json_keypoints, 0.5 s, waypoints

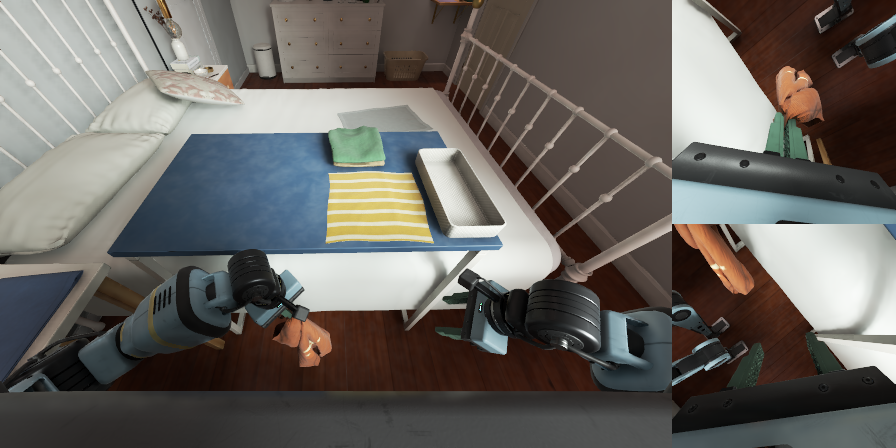R 359 -239 730, 26 31 -91, 89 -44 11, 60. L 386 111 666, 1 -18 -98, -70 70 -13, 4. Base. Head 0 52. Camera 212 0 1232, 62 0 -78, 0 -100 0
{"right": {"points": [327.8, -275.8, 839.3, 323.9, -221.1, 725.3, 395.0, -256.6, 733.8]}, "left": {"points": [384.8, 131.7, 784.4, 378.0, 118.9, 664.7, 394.6, 102.2, 667.9]}, "base": [0.0, 0.0, 0.000], "head": [0.000, 0.899]}

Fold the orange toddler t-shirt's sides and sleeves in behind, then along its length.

{"right": {"points": [345.1, -280.9, 897.3, 335.8, -212.2, 791.5, 412.1, -234.0, 800.8]}, "left": {"points": [388.1, 134.9, 886.1, 378.1, 106.3, 769.4, 398.6, 94.2, 773.1]}, "base": [0.0, -0.2, 0.000]}
